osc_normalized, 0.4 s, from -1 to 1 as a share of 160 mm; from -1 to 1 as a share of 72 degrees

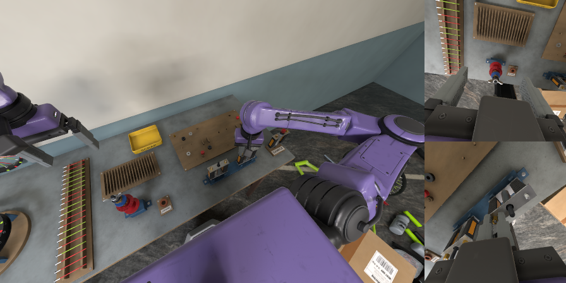R 328 -285 117, 0 1 -100, -50 -86 -1, 12. L 443 201 312, 0 0 -100, 0 -100 0, 94. Base. Head -27 55. Camera 115 -33 619, 52 -26 -82, -45 -89 0

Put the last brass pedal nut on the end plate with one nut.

[0.008, 0.006, 0.043, 0.000, 0.000, 0.000, 0.57, 0.000, 0.000, 0.000, 0.000, 0.000, 0.000, -1.00, 0.000, 0.000, 0.000, 0.000, 0.000]
